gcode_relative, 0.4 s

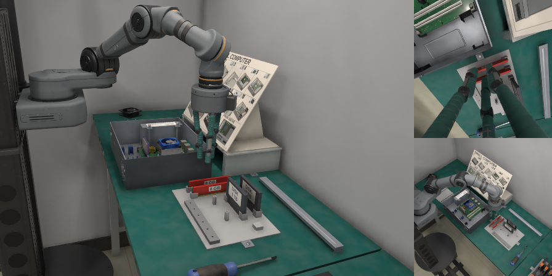R 453 -393 103, 0 1 -100, 94 35 0, 23. Base. Camera 101 -1214 491, 37 86 -35, 93 -37 5

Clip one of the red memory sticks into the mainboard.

G91 G1 X5.9 Y-11.9 Z-29.6 A0.1 B0.2 C7.8 S23.1
